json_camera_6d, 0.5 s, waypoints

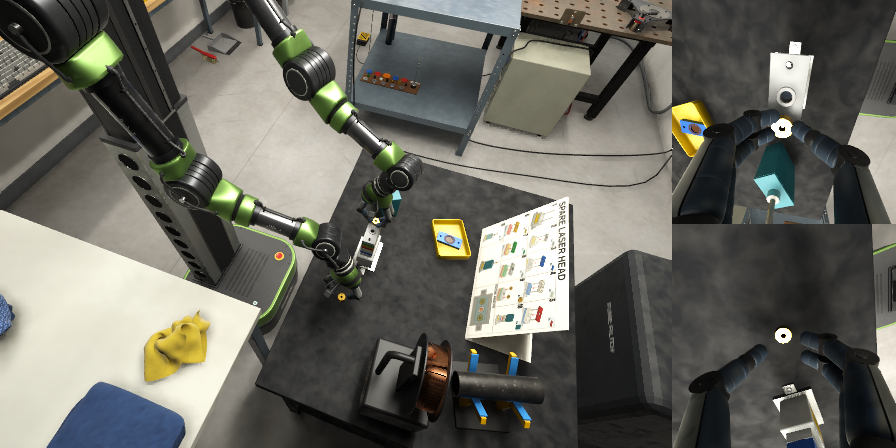R 20 202 1062, -6 54 84, -82 -51 27, 36, tips 0 -27 146, 12 26 146, -12 26 146. L 121 -11 1087, 5 61 79, -94 -25 25, 13, tips 0 16 144, 12 -13 145, -12 -15 145. Base. Camera 1054, 4 -56 -83
{"right": {"position": [0.020, 0.202, 1.062], "rotation": [-0.574, 0.666, -0.477, -0.816, -0.511, 0.269], "gripper": 0.036, "thumb": [0.000, -0.027, 0.146], "index": [0.012, 0.026, 0.146], "middle": [-0.012, 0.026, 0.146]}, "left": {"position": [0.121, -0.011, 1.087], "rotation": [-0.347, 0.752, -0.560, -0.937, -0.247, 0.249], "gripper": 0.013, "thumb": [0.000, 0.016, 0.144], "index": [0.012, -0.013, 0.145], "middle": [-0.012, -0.015, 0.145]}, "base": [0.000, 0.000, 0.000]}

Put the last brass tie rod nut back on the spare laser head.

{"right": {"position": [0.021, 0.201, 1.062], "rotation": [-0.574, 0.666, -0.477, -0.816, -0.512, 0.268], "gripper": 0.036, "thumb": [0.000, -0.027, 0.146], "index": [0.012, 0.026, 0.146], "middle": [-0.012, 0.026, 0.147]}, "left": {"position": [0.123, -0.012, 1.087], "rotation": [-0.971, 0.196, -0.139, -0.240, -0.765, 0.598], "gripper": 0.000, "thumb": [0.000, -0.007, 0.133], "index": [0.012, 0.003, 0.138], "middle": [-0.012, 0.003, 0.137]}, "base": [0.000, 0.000, 0.000]}
